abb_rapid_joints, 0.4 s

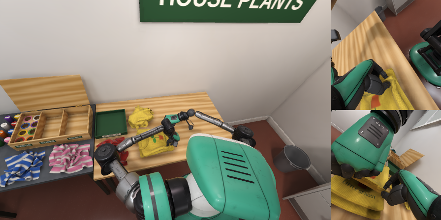R joints 69 39 -72 92 110 -46 -53, 503 14 77, 4 34 -94, 9 94 34, 0, tips 16 39 123, 16 55 125, 7 45 63, -10 43 56, -22 42 51. L joints 79 35 -80 115 77 -79 -6, 379 16 76, -2 34 -94, -9 94 34, 0, tips 14 -39 124, 16 -55 125, 7 -45 62, -10 -42 56, -22 -42 51. Torso joints 232. Base. Camera -31 247 971, 60 -24 -76, -26 -96 10
T_ROB_R: MoveAbsJ [69.2,39.1,-72.5,92.2,109.6,-45.8,-52.7], vmax, fine, tool0;
T_ROB_R: g_MoveTo 0.0;
T_ROB_R: Set_thumb [15.6,38.5,123.1];
T_ROB_R: Set_index [16.3,55.4,124.6];
T_ROB_R: Set_middle [6.6,44.8,62.7];
T_ROB_R: Set_ring [-9.9,42.6,55.7];
T_ROB_R: Set_little [-21.9,41.8,50.6];
T_ROB_L: MoveAbsJ [78.9,34.8,-79.8,115.1,76.9,-78.6,-6.5], vmax, fine, tool0;
T_ROB_L: g_MoveTo 0.0;
T_ROB_L: Set_thumb [14.2,-38.5,123.6];
T_ROB_L: Set_index [16.3,-55.3,124.8];
T_ROB_L: Set_middle [6.5,-44.7,62.4];
T_ROB_L: Set_ring [-10.4,-42.4,56.0];
T_ROB_L: Set_little [-21.9,-41.6,50.9];
Set_torso [232.0];
Set_base [0.0,0.0,0.0];

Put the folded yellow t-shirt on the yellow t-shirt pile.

T_ROB_R: MoveAbsJ [68.1,39.4,-72.0,91.3,110.2,-46.1,-54.7], vmax, fine, tool0;
T_ROB_R: Set_thumb [18.8,68.5,108.0];
T_ROB_R: Set_index [22.2,26.7,109.0];
T_ROB_R: Set_middle [6.6,44.9,62.7];
T_ROB_R: Set_ring [-10.0,42.8,55.6];
T_ROB_R: Set_little [-21.5,41.8,50.5];
T_ROB_L: MoveAbsJ [78.3,33.3,-80.6,113.8,75.7,-78.0,-6.3], vmax, fine, tool0;
T_ROB_L: Set_thumb [19.3,-70.6,107.5];
T_ROB_L: Set_index [22.3,-26.1,108.7];
T_ROB_L: Set_middle [6.5,-44.8,62.9];
T_ROB_L: Set_ring [-10.6,-42.7,55.9];
T_ROB_L: Set_little [-21.5,-41.6,50.8];
